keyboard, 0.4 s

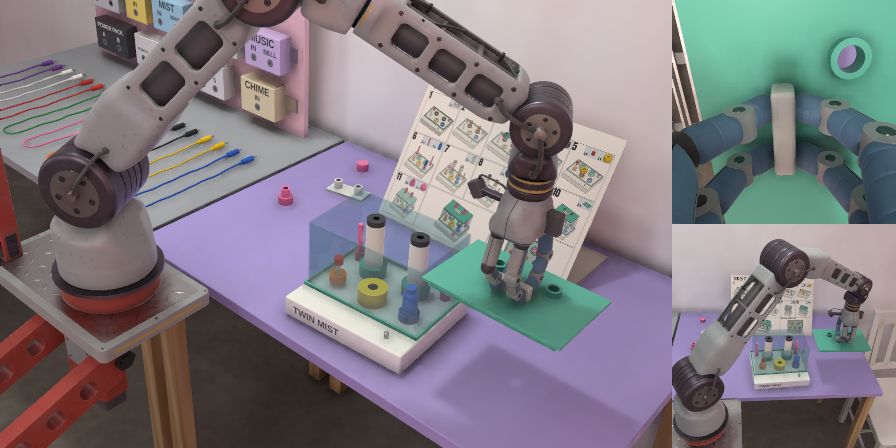R 264 666 921, 0 100 0, 68 0 73, 7, tips 18 -12 145, 18 12 146, -18 12 146, -18 -12 146. Base. Camera 1634, 1 53 85, 100 -3 0

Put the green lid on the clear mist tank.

> a38 r10 w79 i1 q1 x7
